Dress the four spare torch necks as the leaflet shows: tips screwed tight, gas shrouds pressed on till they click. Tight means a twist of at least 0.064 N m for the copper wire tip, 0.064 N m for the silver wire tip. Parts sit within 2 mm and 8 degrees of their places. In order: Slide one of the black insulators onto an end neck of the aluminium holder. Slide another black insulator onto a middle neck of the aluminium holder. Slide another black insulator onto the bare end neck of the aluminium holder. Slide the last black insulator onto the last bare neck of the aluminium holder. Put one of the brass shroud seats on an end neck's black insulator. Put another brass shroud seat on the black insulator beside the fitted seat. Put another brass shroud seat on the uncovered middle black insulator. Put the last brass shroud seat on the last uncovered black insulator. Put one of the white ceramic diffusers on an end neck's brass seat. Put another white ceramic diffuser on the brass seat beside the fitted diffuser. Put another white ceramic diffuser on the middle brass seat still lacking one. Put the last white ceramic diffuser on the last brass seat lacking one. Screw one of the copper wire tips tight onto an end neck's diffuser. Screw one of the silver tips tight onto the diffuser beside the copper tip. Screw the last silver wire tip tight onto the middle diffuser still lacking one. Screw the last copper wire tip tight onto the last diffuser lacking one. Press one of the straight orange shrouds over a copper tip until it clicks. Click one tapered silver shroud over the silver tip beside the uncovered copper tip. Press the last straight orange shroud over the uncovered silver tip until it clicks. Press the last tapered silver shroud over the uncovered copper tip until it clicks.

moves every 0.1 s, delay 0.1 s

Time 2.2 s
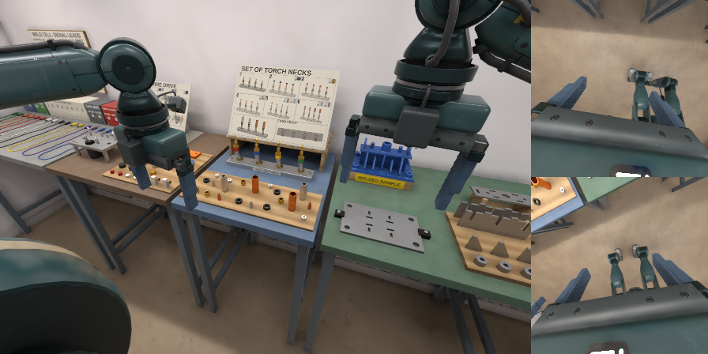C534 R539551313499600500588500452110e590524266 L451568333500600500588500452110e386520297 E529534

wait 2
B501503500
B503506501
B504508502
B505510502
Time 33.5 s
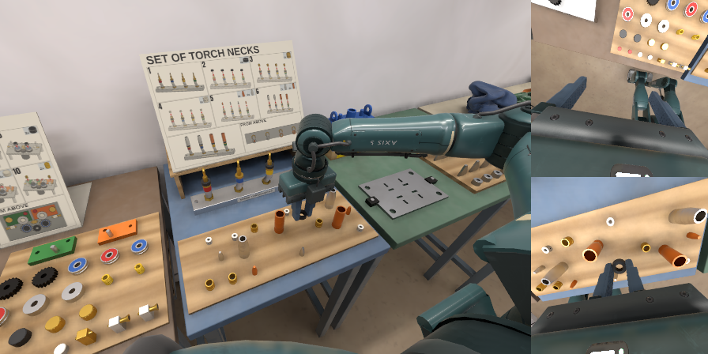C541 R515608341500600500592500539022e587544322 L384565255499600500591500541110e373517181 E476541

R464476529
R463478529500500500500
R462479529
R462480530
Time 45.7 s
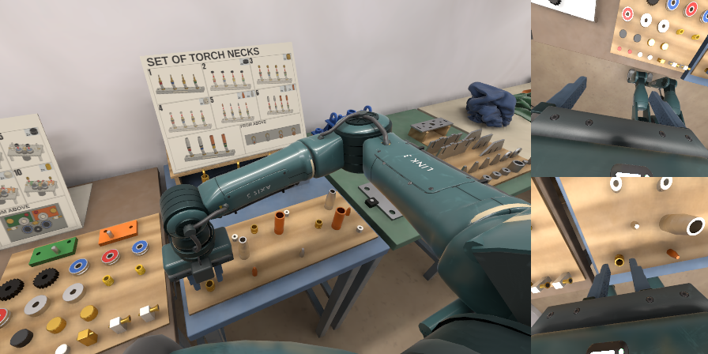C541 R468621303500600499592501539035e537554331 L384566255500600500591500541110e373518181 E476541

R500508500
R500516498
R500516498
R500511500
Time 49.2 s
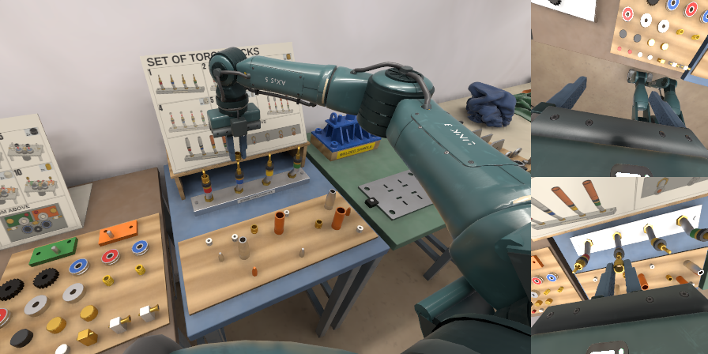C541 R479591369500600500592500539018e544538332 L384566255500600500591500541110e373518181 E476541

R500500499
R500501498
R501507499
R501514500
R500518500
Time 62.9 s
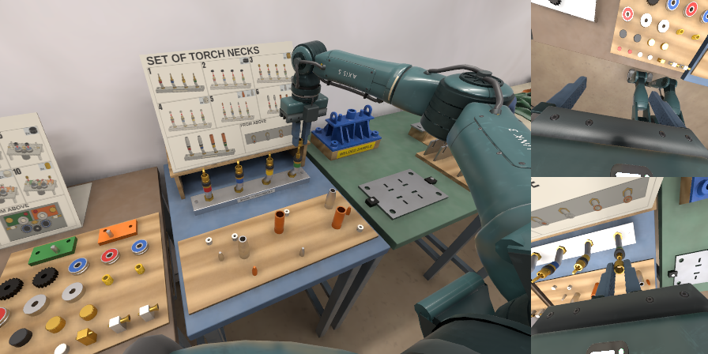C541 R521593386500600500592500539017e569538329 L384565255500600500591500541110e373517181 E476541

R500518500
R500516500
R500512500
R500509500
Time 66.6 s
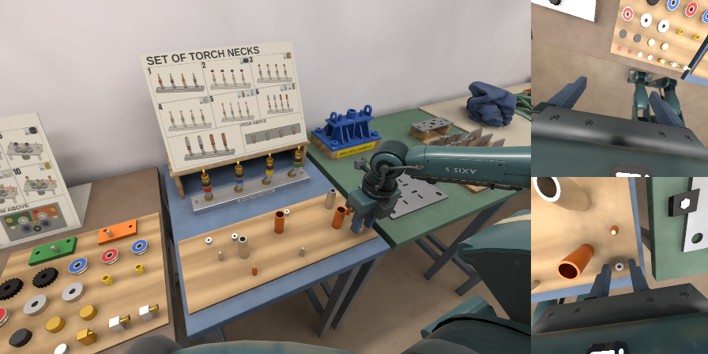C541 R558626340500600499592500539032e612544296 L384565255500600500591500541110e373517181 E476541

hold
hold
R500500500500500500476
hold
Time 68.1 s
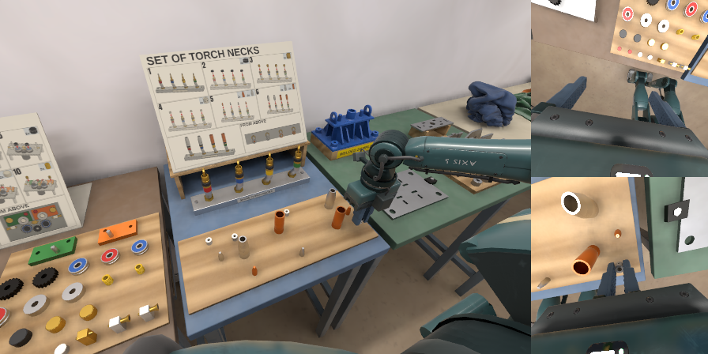C541 R555616344500600500592500539014e610544300 L384565255500600500591500541110e373517181 E476541

R475467531
R474470533
R473474533
R471476535
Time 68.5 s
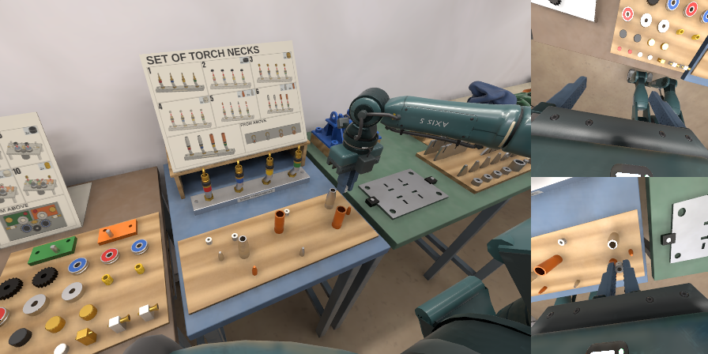C541 R544602358500600499592500539014e599541312 L384565255499600500591500541110e373517181 E476541

R470477536
R471479537
R471481536
R472486534
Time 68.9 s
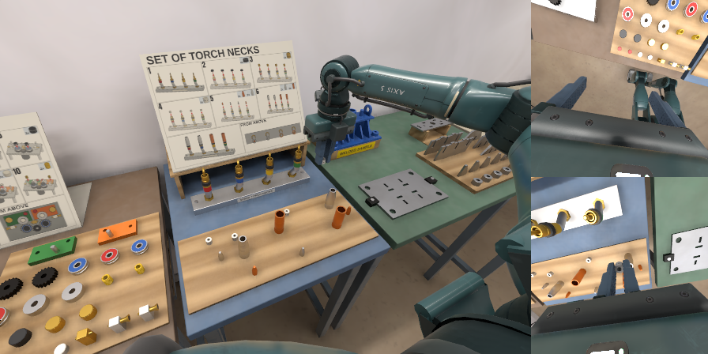C541 R531593374500600499592501539014e582538324 L384565255499600500591500541110e373517181 E476541

R475491530
R482498523
R489503514
R496504507
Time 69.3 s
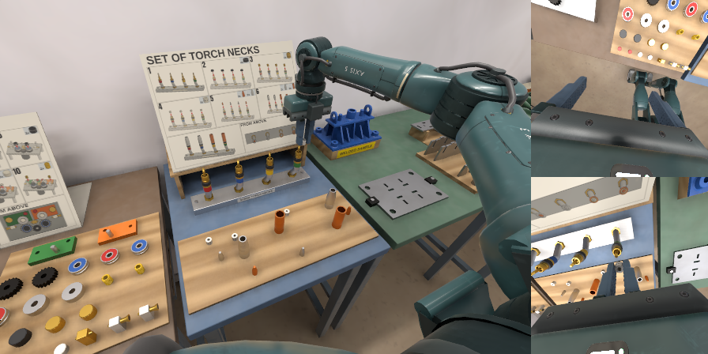C541 R522590385500600499592500539014e569537329 L384565255500600500591500541110e374517181 E476541

R499502502
hold
hold
hold
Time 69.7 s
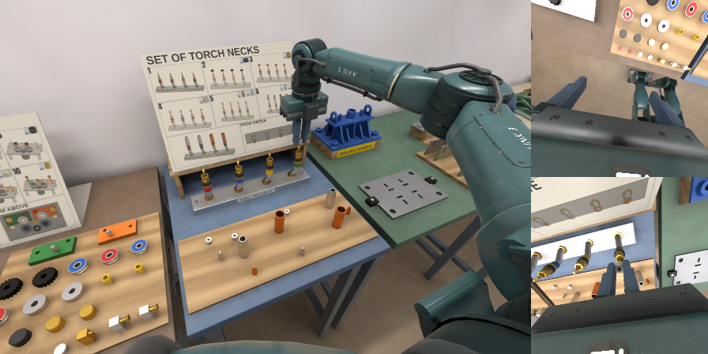C541 R521591386500600499592500539014e569537329 L384565255500600500591500541110e373517181 E476541

R500502500e501497499
R500505500
R500506500
R500506500
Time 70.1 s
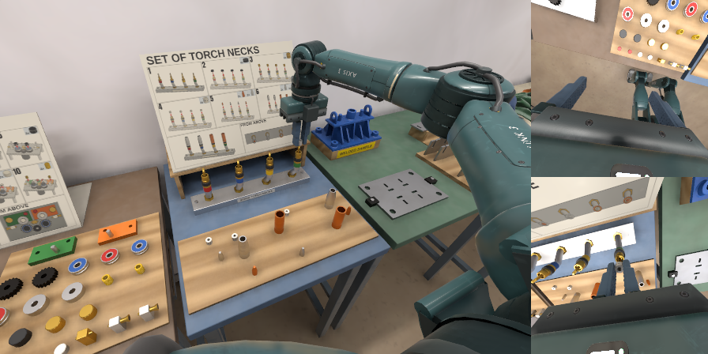C541 R521592386500600499592500539014e569537329 L384565255500600500591500541110e373517181 E476541

R500505500
R500506500
R500506500
R501506500
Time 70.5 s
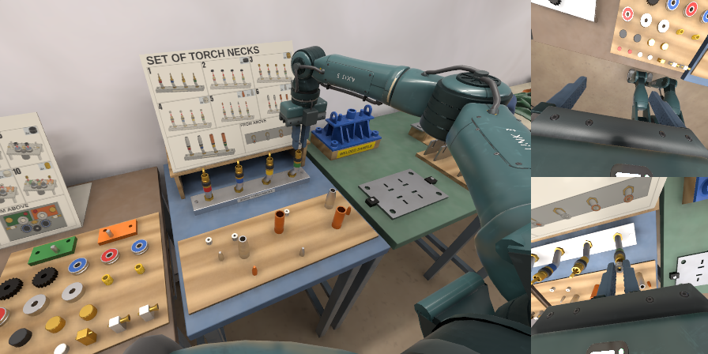C541 R521595386500600499592500539014e569538329 L384565255500600500591500541110e373517181 E476541

R500505500
R500505500
R500506500
R500506500
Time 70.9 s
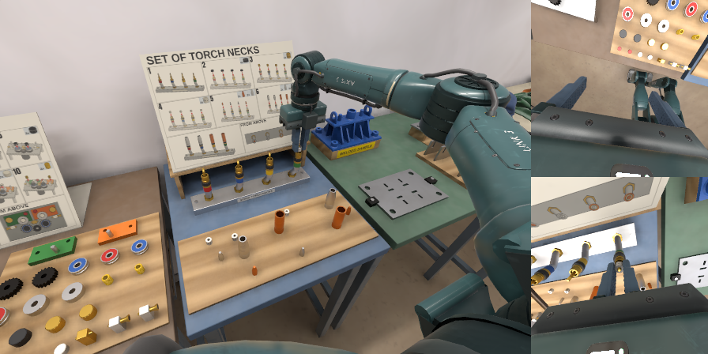C541 R521597386500600499592500539014e569539329 L384565255500600500591500541110e373517181 E476541

hold
hold
hold
R500501500500500500515
R500500500500500500511
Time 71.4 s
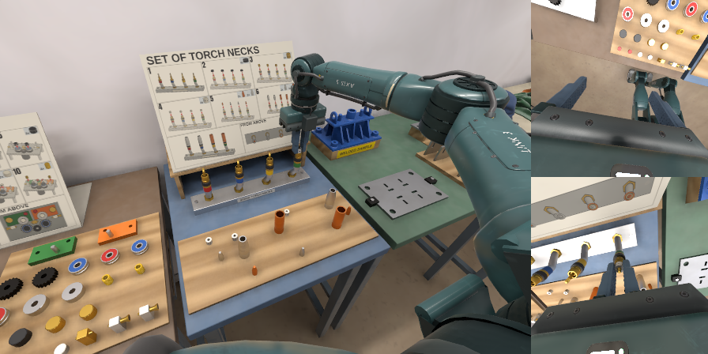C541 R521598386500600499592500539017e569540329 L384565255500600500591500541110e373517181 E476541

hold
hold
R500499500
R499492497
R498483493
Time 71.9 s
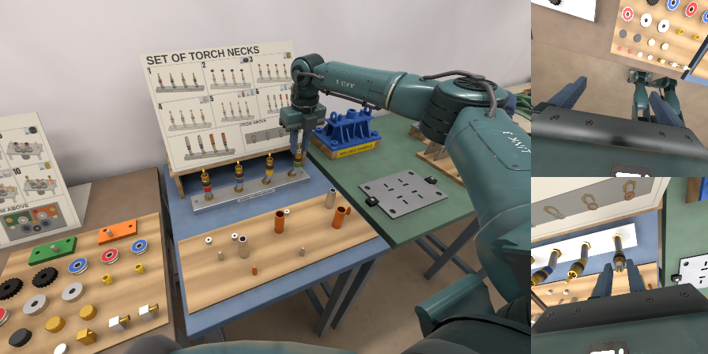C541 R521598386500600499592500539025e569539329 L384565255500600500591500541110e373517181 E476541

R495488481
R491504466500500500506
R489519460
R489529461
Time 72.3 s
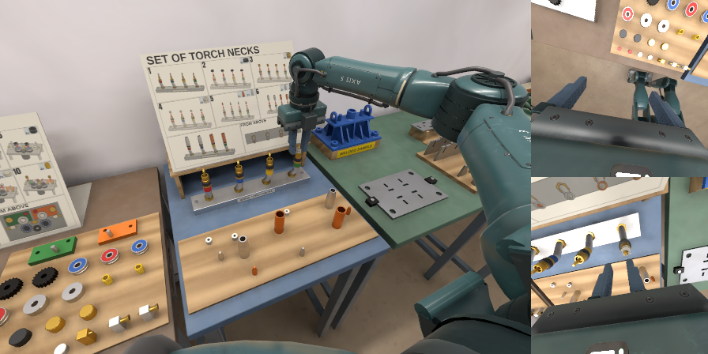C541 R518596376500600500592500539030e576539327 L384565255500600500591500541110e373517181 E476541

R489535464
R490537466
R492536470
R494534476
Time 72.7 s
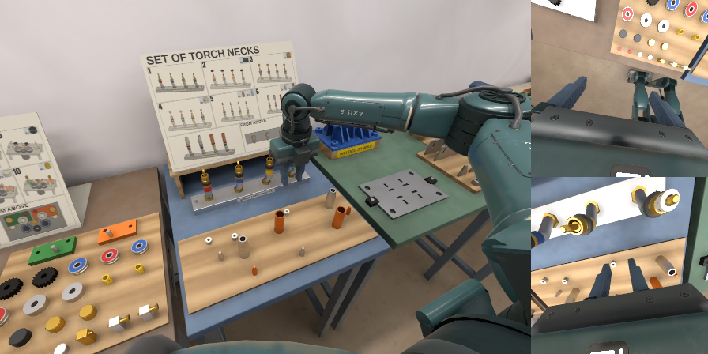C541 R513610360500600500592500539031e579545325 L384565255500600500591500541110e373517181 E476541

R496529483
R497521490
R498511496
R499504499
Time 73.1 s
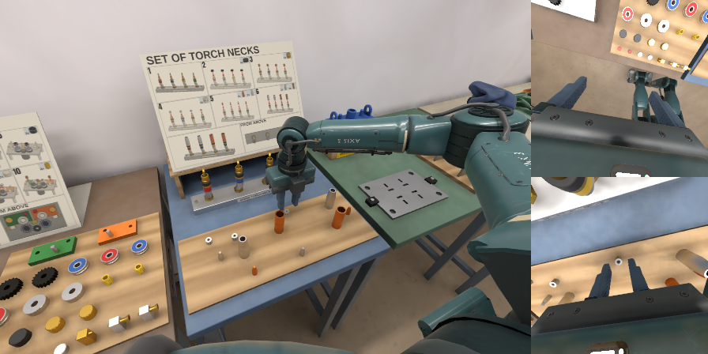C541 R512621353500600499592500539031e579549325 L384565255500600500591500541110e373517181 E476541

hold
hold
R501507500e498499501
R501513500
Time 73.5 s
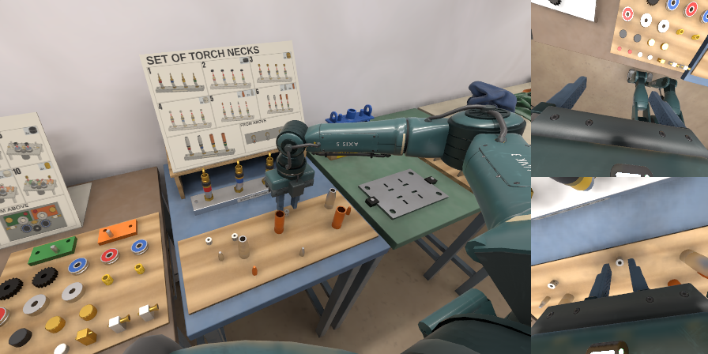C541 R512622353500600500592501539031e578549325 L384565255500600500591500541110e373517181 E476541

R500513501
R500509500
R500505500
hold
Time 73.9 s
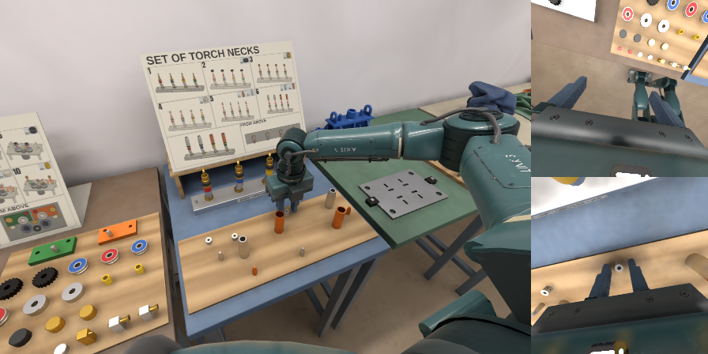C541 R512627353500600499592501539031e578550325 L384565255500600500591500541110e373517181 E476541

R500500500
R500500500500500500477
R500500500
hold
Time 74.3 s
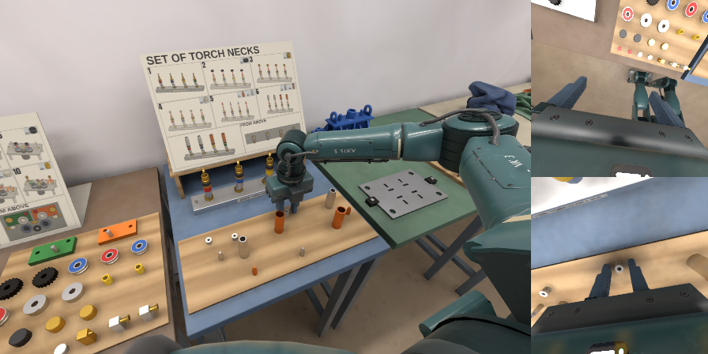C541 R512627353500600499592501539022e578550326 L384565255500600500591500541110e373517181 E476541

hold
hold
hold
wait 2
R500489500
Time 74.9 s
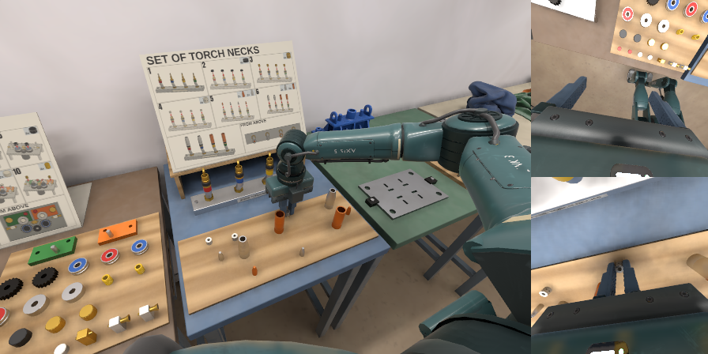C541 R512627353500600499592501539014e578550326 L384565255500600500591500541110e373517181 E476541

R499477502
R497465506
R495457511
R492455516
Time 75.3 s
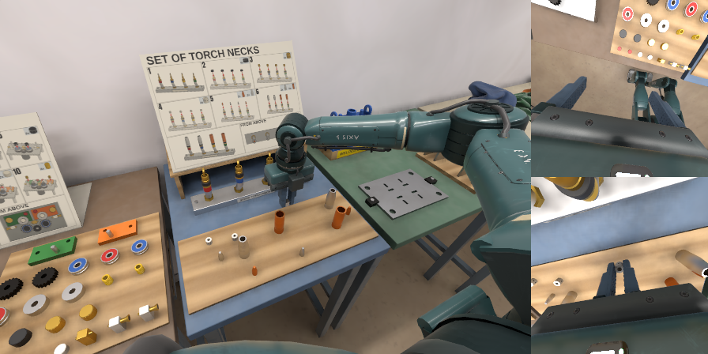C541 R511613356500600500592501539014e578545326 L384565255500600500591500541110e373517181 E476541

R489458521
R487462526
R486466530
R485473530
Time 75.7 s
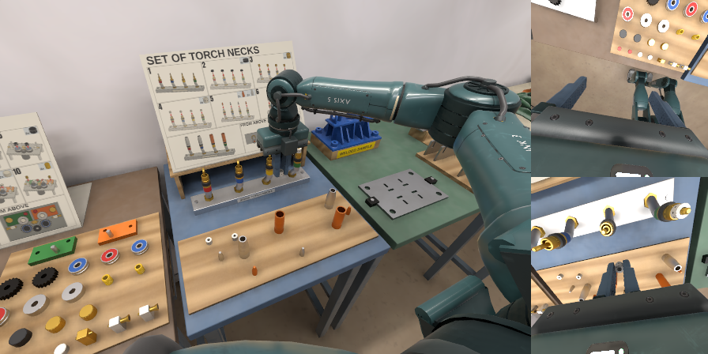C541 R505596367500600499592500539014e569539329 L384565255500600500591500541110e373517181 E476541

R486479529
R489488523
R493495515
R496500508
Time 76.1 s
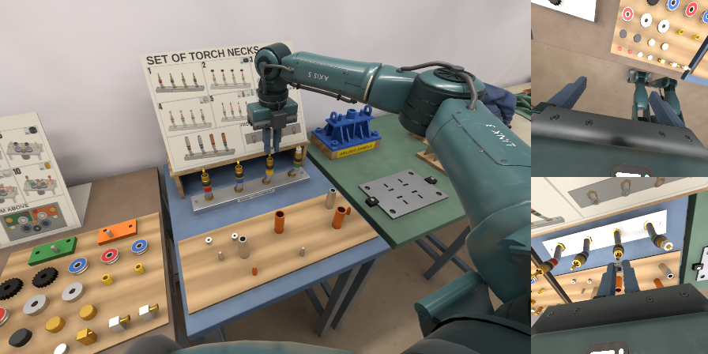C541 R500591377500600499592500539014e559537331 L384565255499600500591500541110e373517181 E476541

R499500503
hold
hold
R500502500
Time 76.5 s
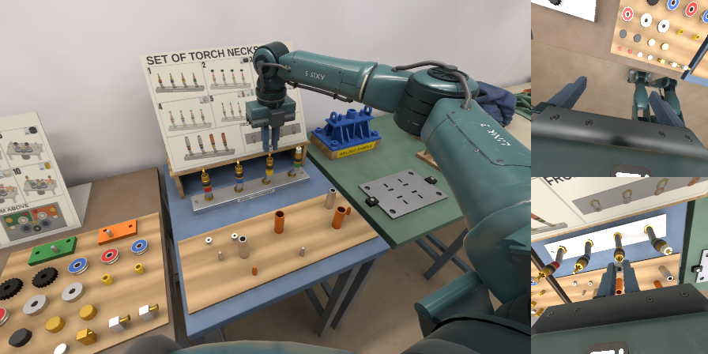C541 R500591378500600499592500539014e558537332 L384565255500600500591500541110e373517181 E476541

R500504500
R500506500
R500506500
R500505500
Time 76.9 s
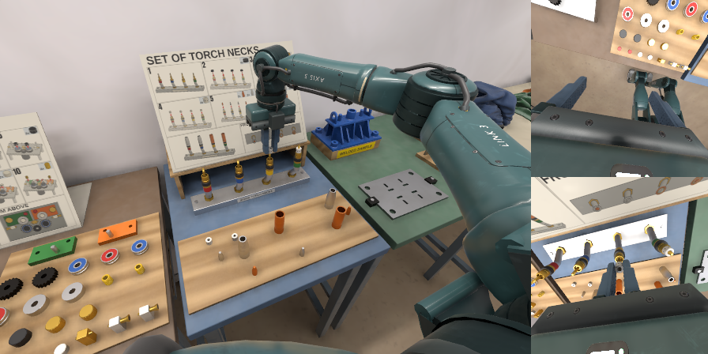C541 R500593378500600499592500539014e558538332 L384565255500600500591500541110e373517181 E476541

R500506500
R500506500
R500506500
R500506500
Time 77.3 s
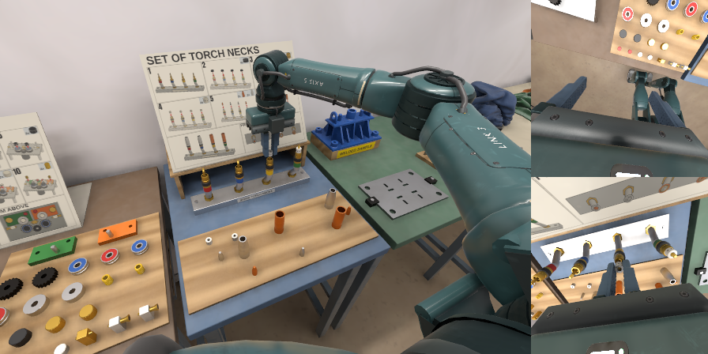C541 R500595378500600499592500539014e559539332 L384565255500600500591500541110e373517181 E476541

R500506500
R500506500
R500506500
hold
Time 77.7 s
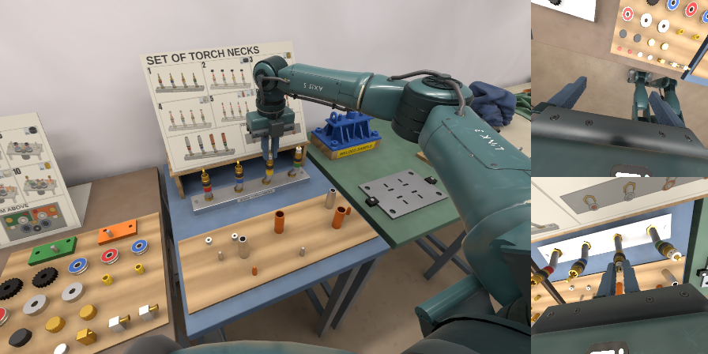C541 R500598378500600499592500539014e559540332 L384565255500600500591500541110e373517181 E476541

R500501500
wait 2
R500501500500500500515
R500500500500500500511
hold
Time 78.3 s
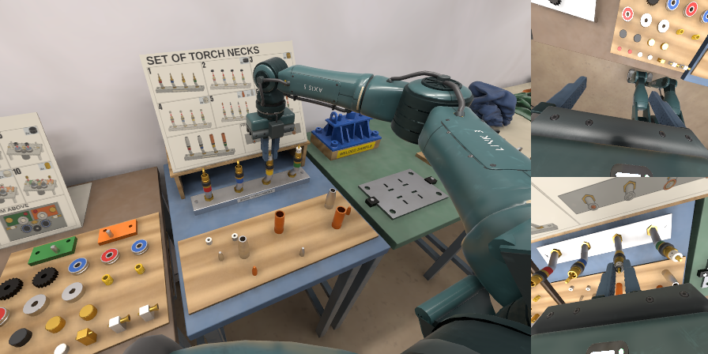C541 R500598378500600499592500539020e559540332 L384565255500600500591500541110e373517181 E476541

hold
R499496498
R497487494
R493483486e503488499
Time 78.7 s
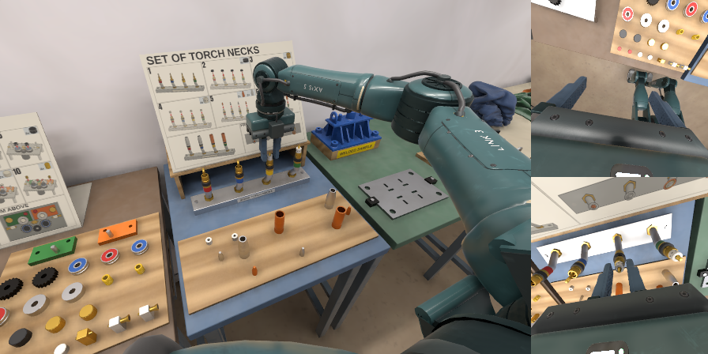C541 R500597377500600499592500539025e559539331 L384565255500600500591500541110e373517181 E476541

R486492471
R480505460500500500506
R477515455
R479523458
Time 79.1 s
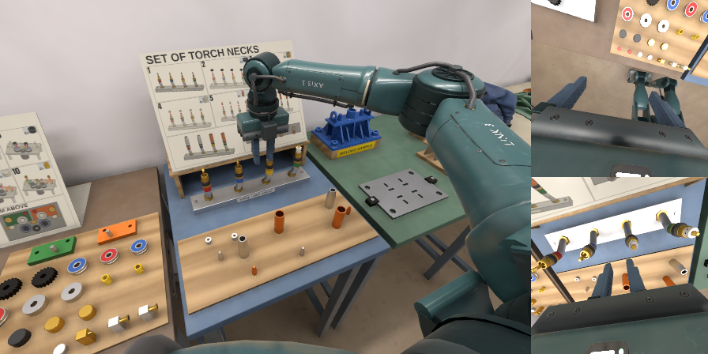C541 R493595364500600500592500539031e560538331 L384565255500600500591500541110e373517181 E476541

R480527461
R480529462
R481531463
R483532465
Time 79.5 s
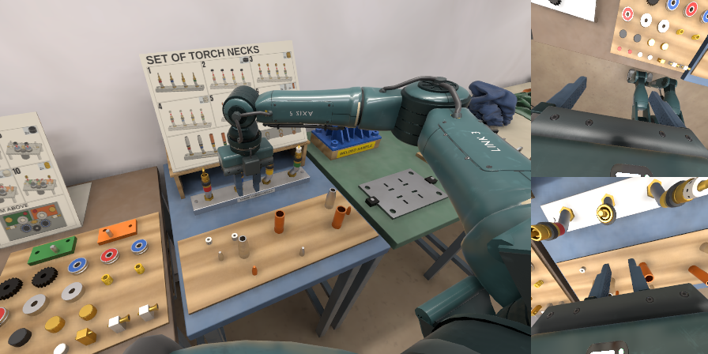C541 R484606346500600500592500539031e556544332 L384565255500600500591500541110e373517181 E476541

R485531470
R488527477
R493521486
R497515493
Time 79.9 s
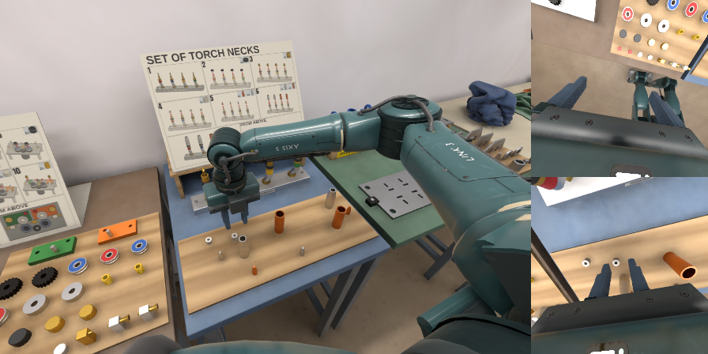C541 R478619335500600500592500539031e552550332 L384565255500600500591500541110e374517181 E476541

R499507497
hold
hold
R500507500
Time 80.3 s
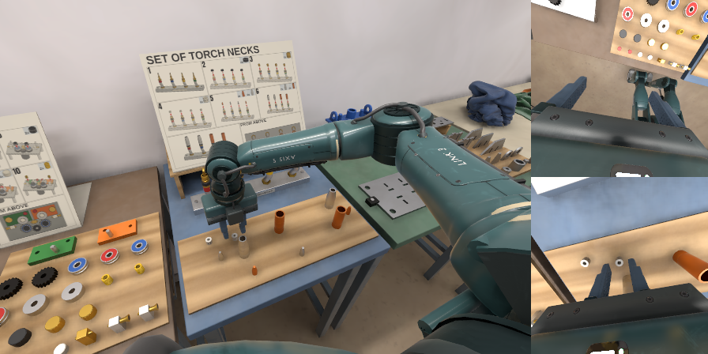C541 R478622333499600500592501539031e551550332 L384565255500600500591500541110e373517181 E476541

R499513500
R499513500
R500509500
R501505500
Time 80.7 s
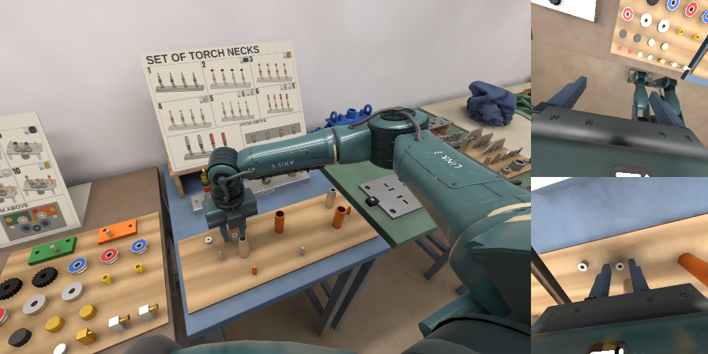C541 R478626333499600499592501539031e550553331 L384565255500600500591500541110e373517181 E476541

hold
hold
R500500500500500500476
hold
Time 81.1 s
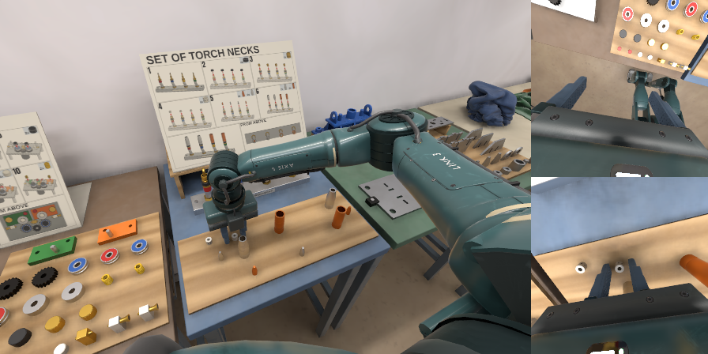C541 R478627333499600500592501539031e551553331 L384565255500600500591500541110e373517181 E476541

hold
hold
hold
hold
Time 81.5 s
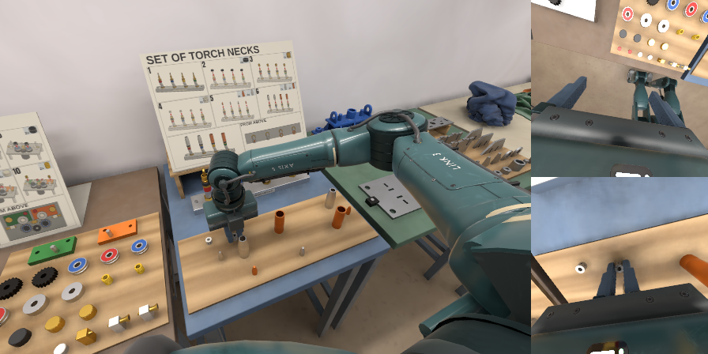C541 R478627333499600499592501539014e550553331 L384565255500600500591500541110e373517181 E476541

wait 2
R500489505
R500477511
R501467520
R501461528
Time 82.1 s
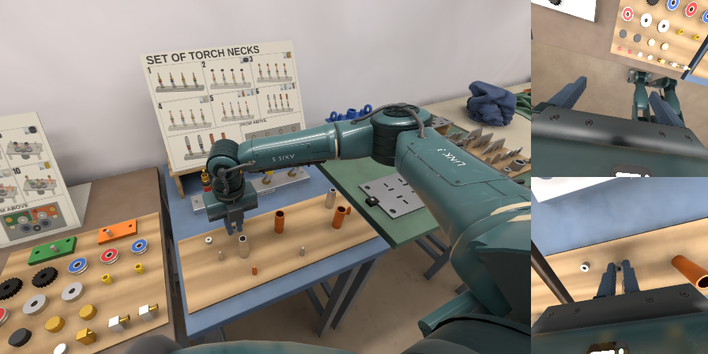C541 R478618338499600500592501539014e551549332 L384565255500600500591500541110e373517181 E476541

R501459532
R501460534
R502462536
R502464537
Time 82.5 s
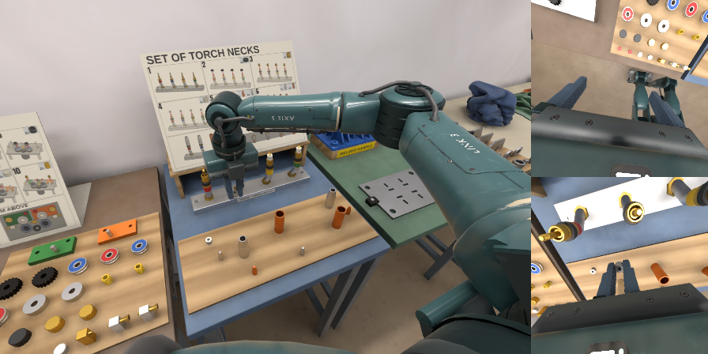C541 R479601353500600499592501539014e550541332 L384565255500600500591500541110e373517181 E476541

R501468536
R501474532
R501486524
R501496517
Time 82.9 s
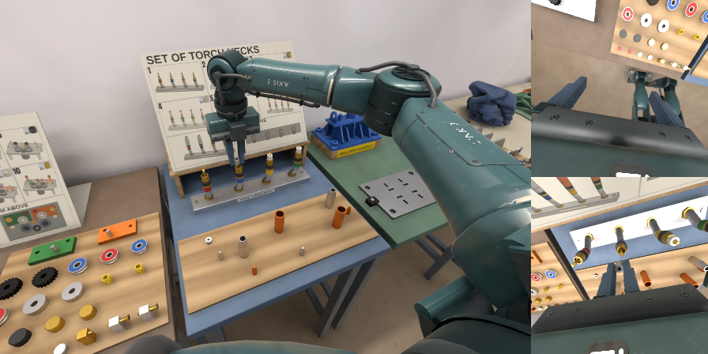C541 R479590367500600499592501539014e545537332 L384565255500600500591500541110e374517181 E476541

hold
R500501502
hold
hold
R500501500
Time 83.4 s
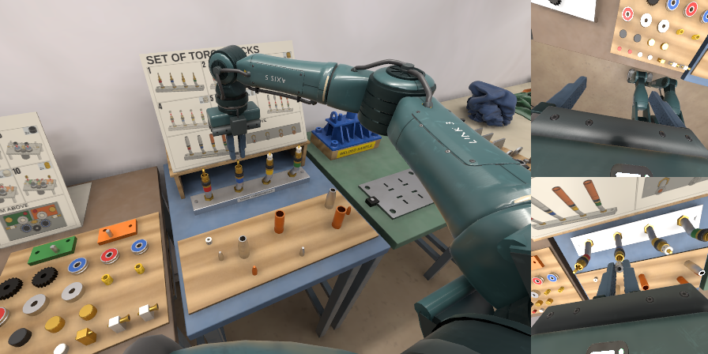C541 R479590369500600500592500539014e544537332 L384565255500600500591500541110e373517181 E476541

R500504500
R500506500
R500506500
R500505500
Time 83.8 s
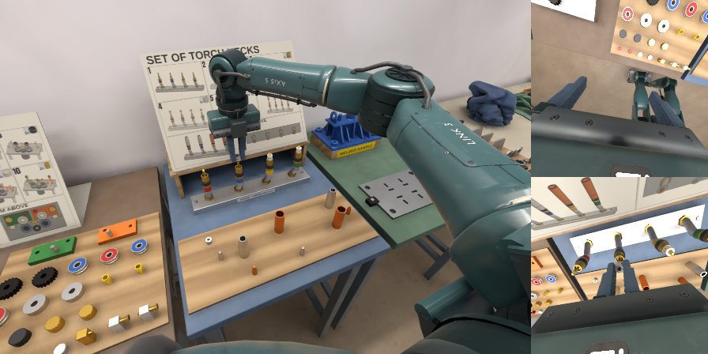C541 R479593369500600500592500539014e544538332 L384565255500600500591500541110e373517181 E476541

R500505500
R500506500
R500506500
R500506500
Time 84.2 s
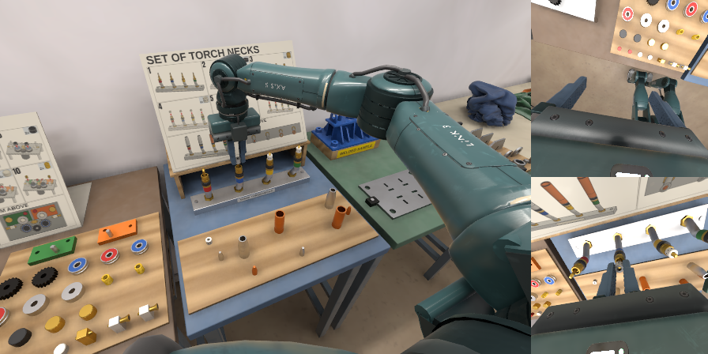C541 R479595369500600500592500539014e544539332 L384565255500600500591500541110e373517181 E476541

R500506500
R500506500
R500505500
R500503500
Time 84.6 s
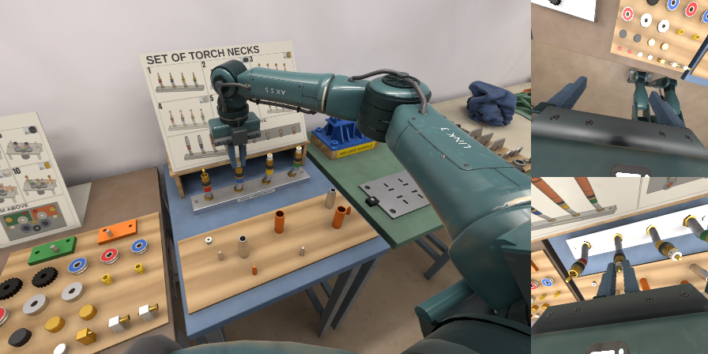C541 R479597369500600500592500539014e544540332 L384565255500600500591500541110e373517181 E476541

hold
hold
R500500500500500500515
R500500500500500500511
hold
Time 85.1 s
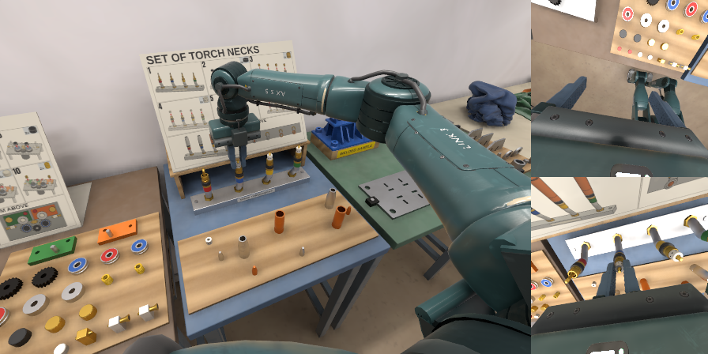C541 R479598369500600500592500539024e544540332 L384565255500600500591500541110e373517181 E476541

hold
R500496499
R498487496
R494484488
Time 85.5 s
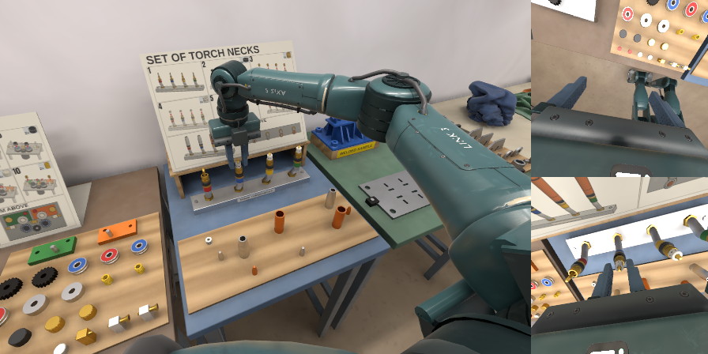C541 R479595368500600500592500539025e545539332 L384565255500600500591500541110e373517181 E476541

R488492473e500492500
R484505464499500499506
R482515460499500500500
R484524463
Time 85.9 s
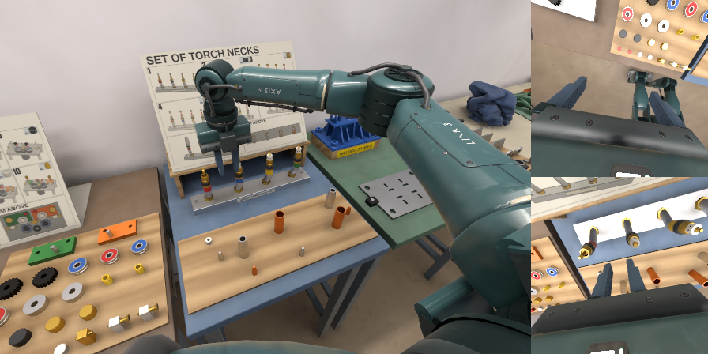C541 R473596355500600500592500539031e544538333 L384565255500600500591500541110e374517181 E476541

R484528466
R485529466
R486531468
R487532471
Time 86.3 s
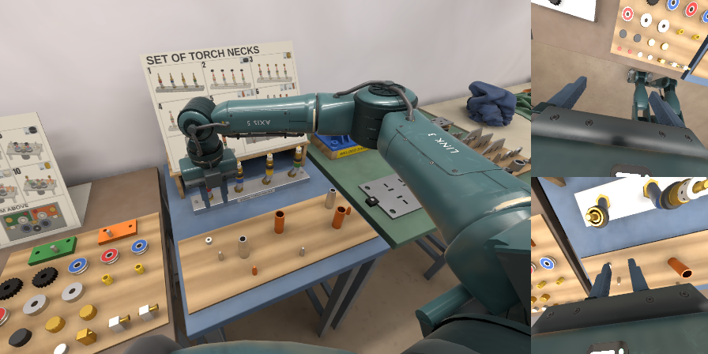C541 R466609340500600499592500539031e540544332 L384565255500600500591500541110e373517181 E476541

R489531475
R491527481
R494520488
R498513494
